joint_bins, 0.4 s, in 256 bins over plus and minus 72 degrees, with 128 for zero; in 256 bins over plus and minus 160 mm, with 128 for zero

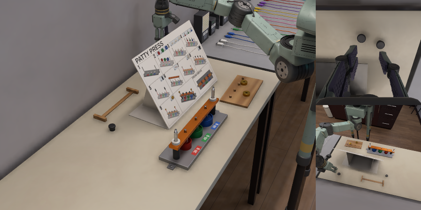R joints 38 106 -82 64 -78 105 -151, 837 -44 985, -1 0 -100, -1 -100 0, 44. Torso joints 609. Base. Camera -11 1366 1756, 44 -70 -56, -86 -51 -4

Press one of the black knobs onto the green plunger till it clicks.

126 120 123 132 123 120 132 93 128 128 128 128
